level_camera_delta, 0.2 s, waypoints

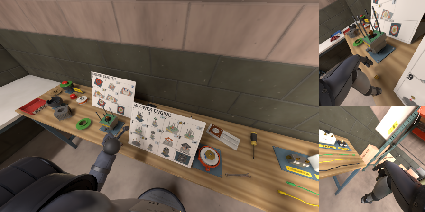R 744 499 -272, 33 94 8, 91 -34 23, 62, tips 15 -6 124, 15 99 125, 6 44 74, -10 40 66, -22 40 59. L -278 660 312, 8 97 22, 83 6 -56, 77, tips 15 -2 124, 23 -93 126, 6 -94 125, -10 -40 66, -22 -39 59. Base. Camera 1555, 0 72 69, 100 0 0

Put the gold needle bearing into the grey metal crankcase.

R499501500500500500501t500500500i500500500m500500500r500500500l500500500 L500503503500500500466t500482500i500518500m500520500r500500500l500500500 B500500500
